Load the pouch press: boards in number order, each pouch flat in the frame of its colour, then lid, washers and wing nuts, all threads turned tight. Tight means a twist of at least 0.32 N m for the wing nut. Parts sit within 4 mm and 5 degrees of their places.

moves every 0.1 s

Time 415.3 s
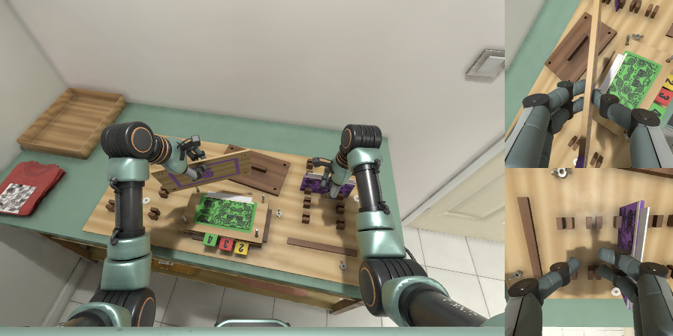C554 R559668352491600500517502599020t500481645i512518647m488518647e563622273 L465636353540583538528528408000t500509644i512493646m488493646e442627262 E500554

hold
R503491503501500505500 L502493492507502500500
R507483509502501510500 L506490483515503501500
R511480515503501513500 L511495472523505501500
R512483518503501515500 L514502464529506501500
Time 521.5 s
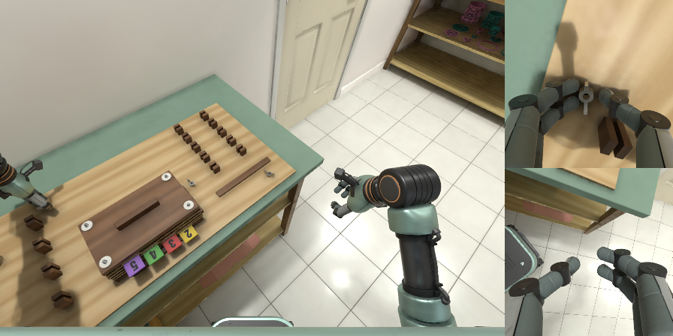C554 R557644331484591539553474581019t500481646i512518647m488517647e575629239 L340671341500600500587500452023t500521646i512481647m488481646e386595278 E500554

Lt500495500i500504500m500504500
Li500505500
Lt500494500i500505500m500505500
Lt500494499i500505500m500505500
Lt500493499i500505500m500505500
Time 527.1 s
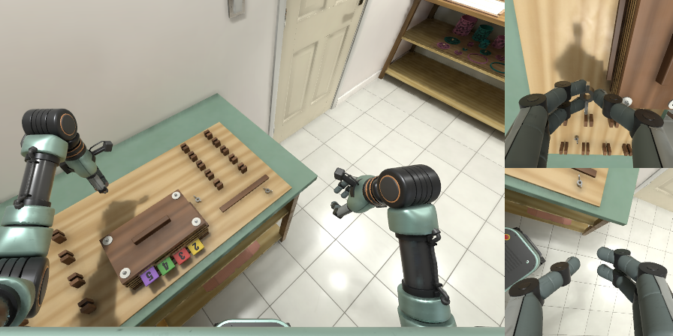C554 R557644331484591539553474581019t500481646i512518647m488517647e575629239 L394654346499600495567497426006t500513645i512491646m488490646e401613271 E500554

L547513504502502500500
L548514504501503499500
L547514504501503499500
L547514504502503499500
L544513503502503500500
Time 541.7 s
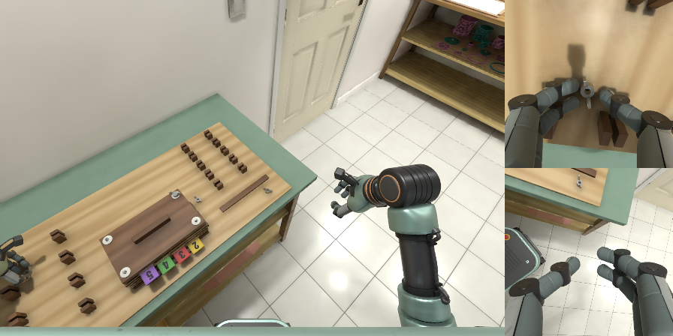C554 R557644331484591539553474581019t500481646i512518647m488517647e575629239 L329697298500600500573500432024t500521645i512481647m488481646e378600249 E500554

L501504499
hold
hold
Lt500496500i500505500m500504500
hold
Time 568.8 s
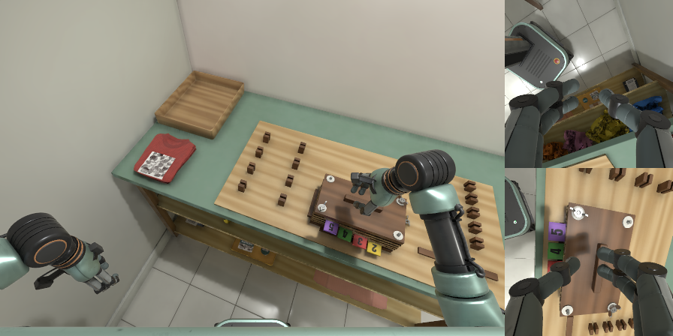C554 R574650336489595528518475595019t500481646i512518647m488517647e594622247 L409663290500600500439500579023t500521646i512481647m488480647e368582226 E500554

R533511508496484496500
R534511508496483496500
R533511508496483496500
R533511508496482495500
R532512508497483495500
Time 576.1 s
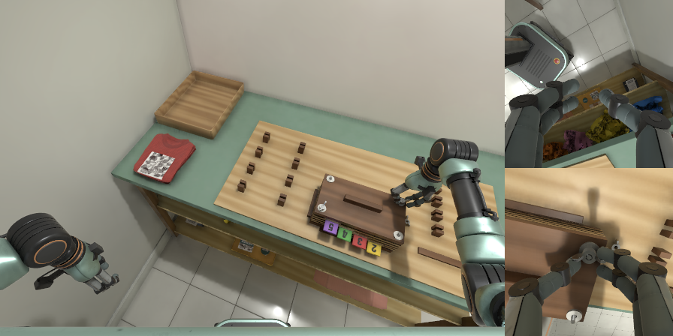C554 R620674346500600500599500486017t500482645i512518647m488516646e601612268 L409663290500600500439500579023t500521646i512481647m488480647e368582226 E500554

R500499498500507500500m500497499
R500499498500507500500t500503499i500496499m500499500
R500499498500509500500t500502500i500497500m500501501
R500499499500513500500t500501500m500502501
R499499499500518500500t500501500i500498500
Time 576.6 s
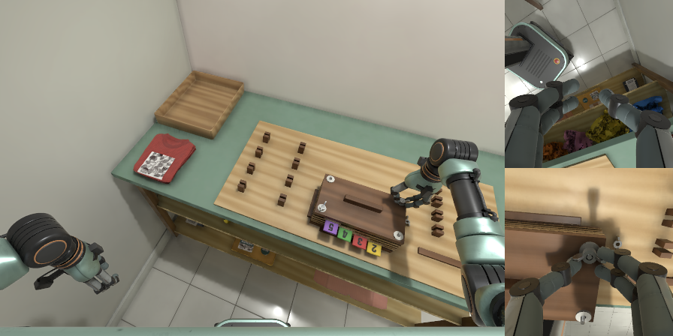C554 R619674346500600500596500472016t500482645i512518647m488514646e601612268 L409663290500600500439500579023t500521646i512481647m488480647e368582225 E500554

R499499499500520500500t500501500m500502500
R499499499500521500500
R499499499500521500500t500501500i500499499
R499500499500521500500
R499500499500520500500
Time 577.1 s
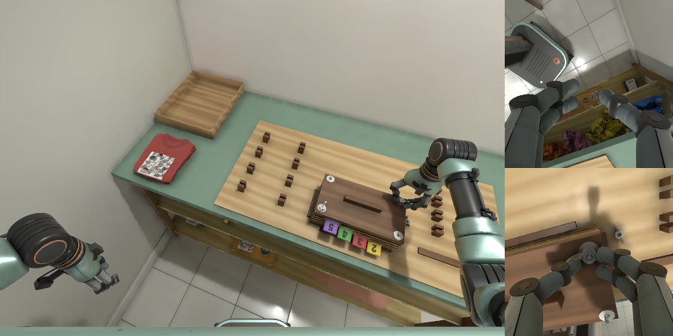C554 R619674346500600500581500441018t500482645i512518647m488516646e601612268 L409663290500600500439500579023t500521646i512481647m488480647e367582225 E500554

R499499499500521500500
R499499499500521500500t500500499
R499499499500521500500
R499499499500520500500
R499499499500520500500t500502500i500498500
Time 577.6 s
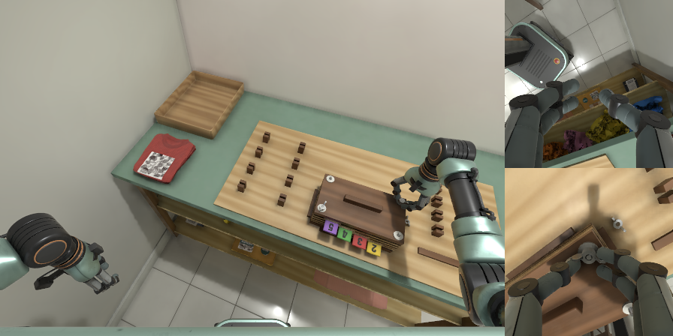C554 R619674346500600500556500417018t500481645i512517646m488516646e601612269 L409663290500600500439500579023t500521646i512481647m488480647e367582225 E500554

R499499499500521500500t500506499i500496499m500497499
R499499499500521500500t500508497i500494498m500495498
R500499499500499500500t500507498i500495498m500496499
hold
hold
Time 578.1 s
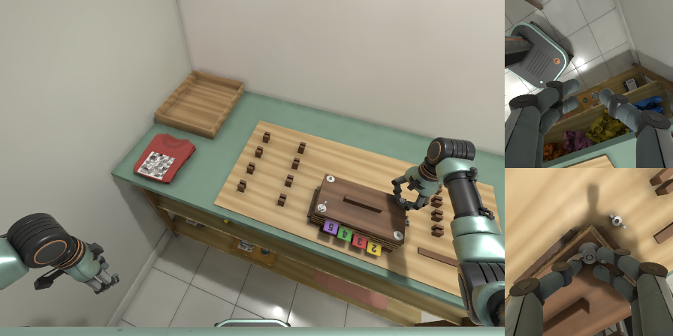C554 R618674346500600500549500413015t500483645i512518646m488512645e600612269 L409663290500600500439500579023t500521646i512481647m488480647e367582225 E500554

hold
hold
R500499498500506500500t500505498m500501500
R500499498500507500500t500503499i500496499m500502501
R500499498500506500500t500502499i500497499m500503501
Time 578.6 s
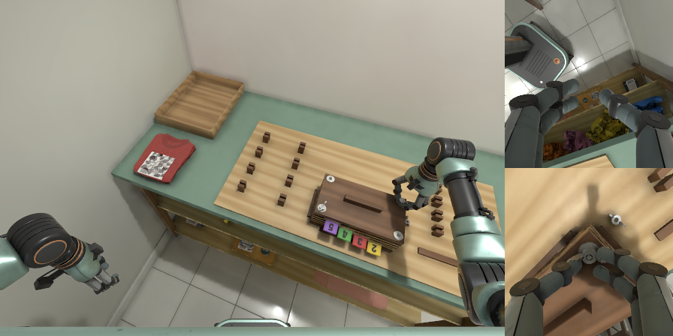C554 R618674346500600500545500411015t500483645i512518646m488513645e600612269 L409663290500600500439500579023t500521646i512481647m488480647e367582225 E500554

Rt500501500
Ri500498500m500502501
Rt500501500m500502501
R500499499500504500500i500499500
R500499499500499500500t500500499m500502500
R500499498500494500500t500499500i500501500m500503500
R500499498500492500500t500498500i500502500m500503500
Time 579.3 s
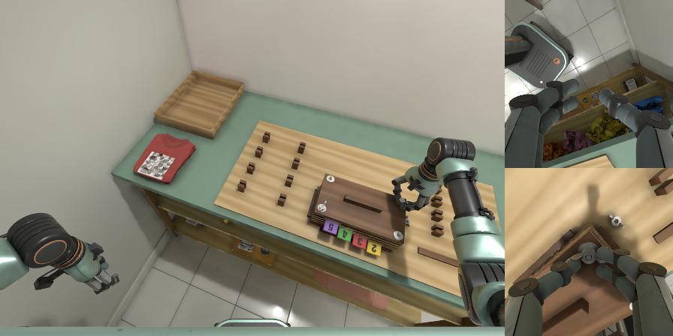C554 R619674346501600500551500414018t500481645i512517647m488517646e601612269 L409663290500600500439500579023t500521646i512481647m488480647e368582226 E500554

R500497499500491500500
R500490499500494500500t500498500
R501482498500497500500t500495500i500506500m500504500
R506482496500493500500t500493500i500507499m500505500
R512488493500485501500t500496500i500505500
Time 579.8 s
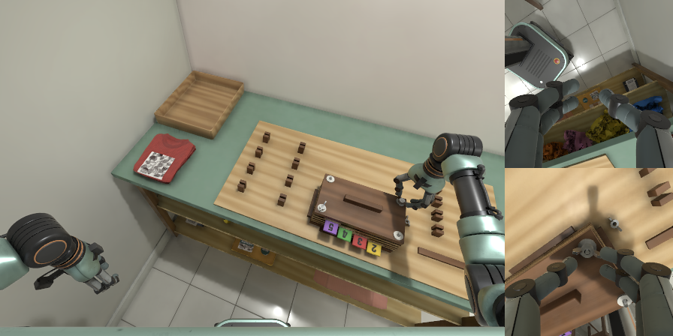C554 R620669346501600500562500422028t500476645i512522647m488521646e603611268 L409663290500600500439500579023t500521646i512481647m488480647e368582226 E500554

R520497489500474501500i500502500
R526504486500466500500
R528512485500461500500
R524518487500459500500
R515525491500459500500t500501500
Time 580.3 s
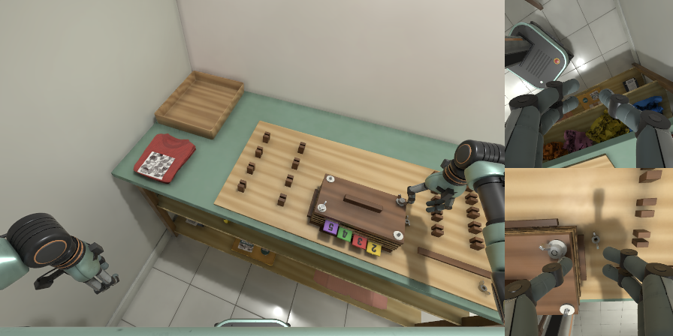C554 R631671342499600501595501470036t500470646i512524647m488524647e610607265 L409663290500600500439500579023t500521646i512481647m488480647e368582226 E500554

R509538490499460499500
R503531499501464500500
R500524500500471499500
R499517499500478499500
R499511499500484500500
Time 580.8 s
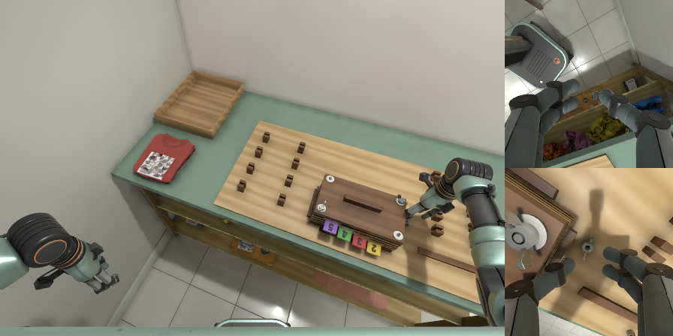C554 R633687339500600500596500528031t500475645i512524647m488524647e605610267 L409663290500600500439500579023t500521646i512481647m488480647e367582225 E500554

R499505499500492500500
hold
hold
R499496499500507499500
R500491499500515499500t500505499i500496499m500496499
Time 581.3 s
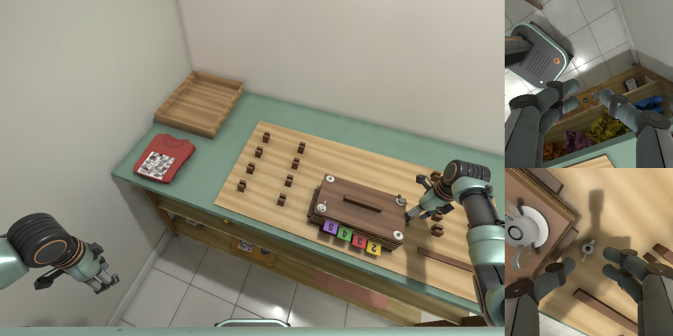C554 R633688339500600499595501532031t500476645i512524647m488524647e604610267 L409663290500600500439500579023t500521646i512481647m488480647e367582226 E500554

R500484500501525499500t500511497i500491498m500491498
R500480500500532499500t500517494i500486496m500486496
R500476499500539500500t500497501i500501501m500502501
R500475498500543500500t500491503
R499481495500544500500
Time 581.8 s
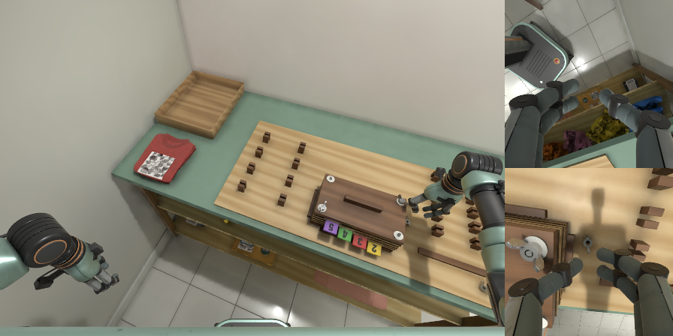C554 R633678339500600500596500473020t500482644i512519646m488519646e609608264 L409663290500600500439500579023t500521646i512481647m488480647e368582226 E500554

R497489493500544500500
R495503490500545500500
R494515490500545500500
R495523491500546500500
R497523494500544500500
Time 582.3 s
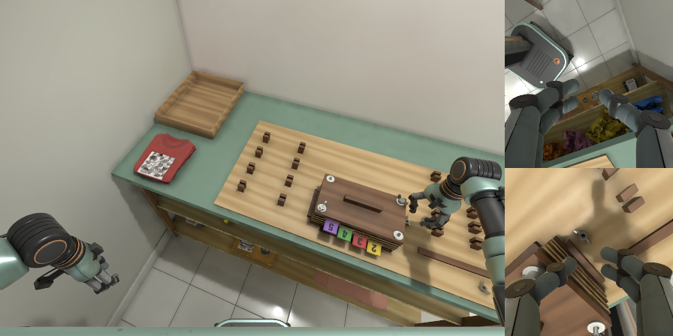C554 R631681335500600500547500412027t500477645i512521647m488522647e609610260 L409663290500600500439500579023t500521646i512481647m488480647e368582226 E500554

R498520496500538500500
R499517497500532500500
R500512498500523499500
R499508499500515499500
R499504499500508500500
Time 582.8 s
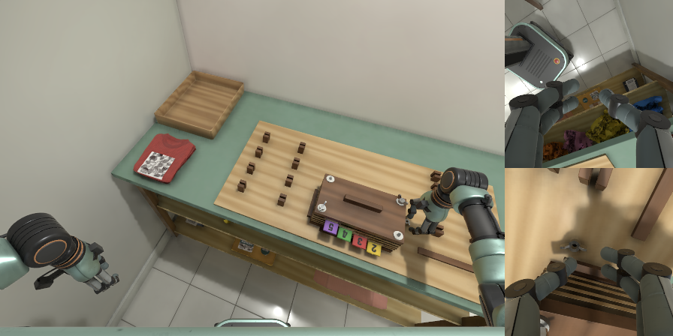C554 R630689334501600499497499400027t500477645i512521647m488522647e605612261 L409663290500600500439500579023t500521646i512481647m488480647e367582226 E500554

hold
hold
hold
R501505499
R501511499501499500500
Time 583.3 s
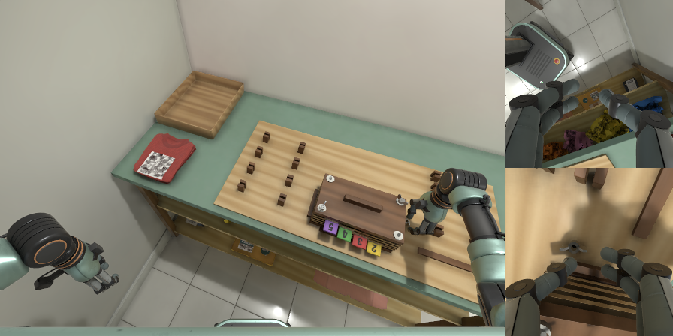C554 R630691334500600499494499400027t500477645i512521647m488522647e605612262 L409663290500600500439500579023t500521646i512481647m488480647e368582226 E500554

R500512499
R500510499
R500508499
R500507499
R503503498
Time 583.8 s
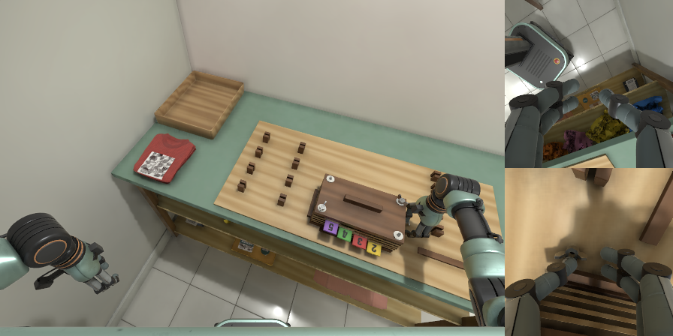C554 R631696334500600500495500400027t500478645i512521647m488522647e603613263 L409663290500600500439500579023t500521646i512481647m488480647e368582226 E500554

R506501496
R508501495
R508501495t500499501
R508501495
R508501495
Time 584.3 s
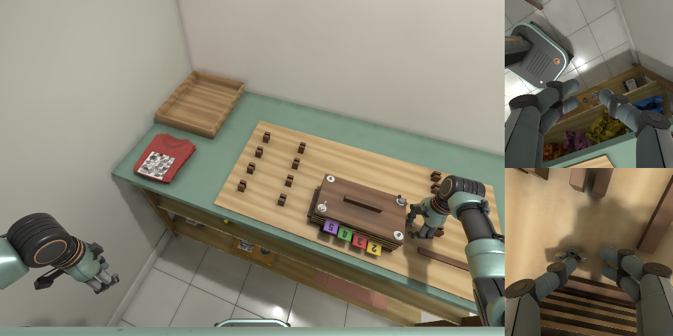C554 R634696333500600500495500400027t500477645i512521647m488522647e605612263 L409663290500600500439500579023t500521646i512481647m488480647e368582226 E500554

R508501495
R508501495
Rt500499500
hold
hold
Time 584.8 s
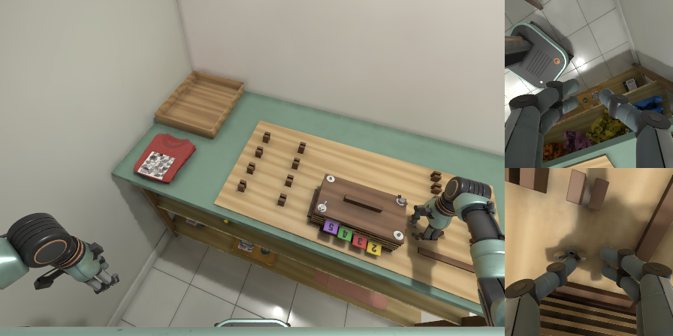C554 R636696332500600501495501400028t500477645i512521647m488522647e606611263 L409663290500600500439500579023t500521646i512481647m488480647e368582226 E500554

hold
hold
R501492498
R501484498499499500500i500499500m500499500
R501480499500491500500t500504499i500497499m500497499
R499481498500480500500t500508497i500494498m500494498
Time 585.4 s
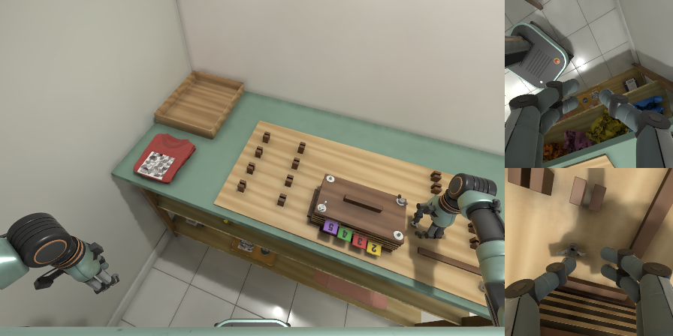C554 R636691331500600500500500400027t500477645i512521646m488521646e607610261 L409663290500600500439500579023t500521646i512481647m488480647e367582226 E500554

R500478498500469500500t500501500i500501500m500499500
R500476499500461500500i500502501m500502501
R500474500500456500500
R500477500500455500500
R502485504500455500500
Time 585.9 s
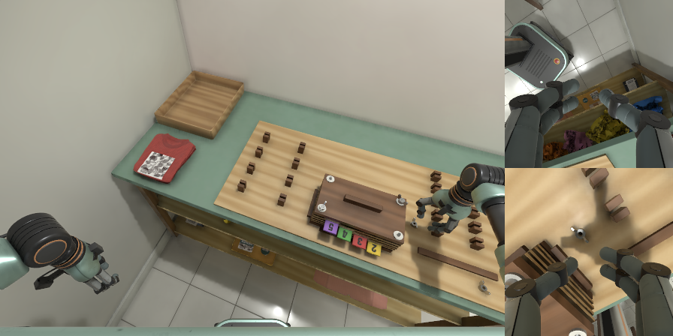C554 R636679332501600500564500423025t500478645i512521647m488521647e612608257 L409663290500600500439500579023t500521646i512481647m488480647e368582226 E500554

R503497509500456501500
R503509510500458501500
R502517508500459500500
R501518505500463499500
R501516503500468499500
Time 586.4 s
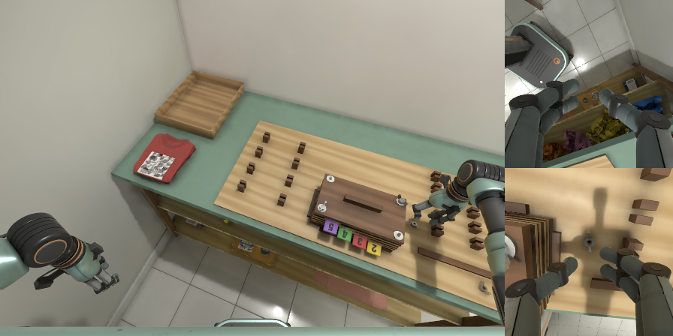C554 R638684336500600500599500487025t500478645i512521647m488521647e609608264 L409663290500600500439500579023t500521646i512481647m488480647e368582225 E500554

R501512501500476500500
R500508501501483500500
R501504500501491500500
R501501499500497500500
R500499499
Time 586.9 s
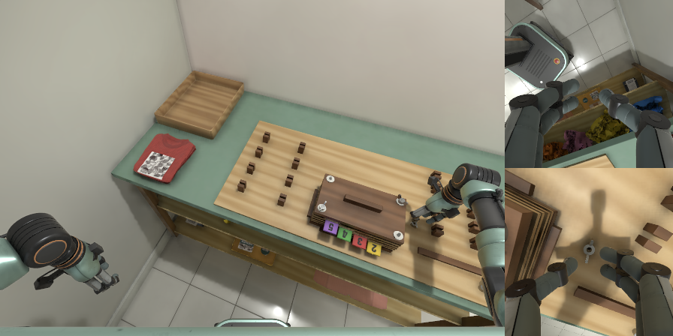C554 R638688337500600500599500513025t500478645i512521647m488521647e607609267 L409663290500600500439500579023t500521646i512481647m488480647e367582226 E500554

hold
R500500499
R499505500
R498512501
R498516500500501500500
